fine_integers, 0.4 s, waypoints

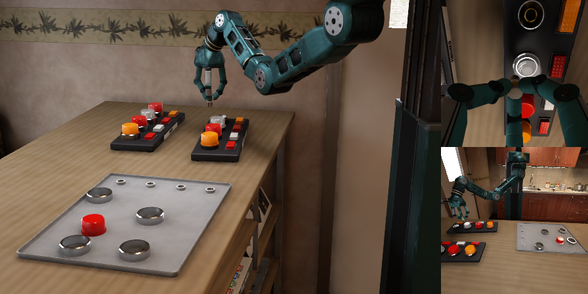R 396 -499 975, 0 1 -100, -81 59 0, 10, tips 0 -12 151, 12 7 151, -12 7 151. Base. Camera 390 1317 1405, -1 -95 -31, -100 2 -1
39604,-49883,97457,-14270,27941,105,1014,0,-1215,15083,1218,703,15132,-1203,695,15100,0,0,0

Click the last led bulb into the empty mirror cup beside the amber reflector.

36521,-56964,94389,-11954,28995,19,4557,0,2344,12127,-3041,-1773,10405,2995,-1704,10505,-9,0,0
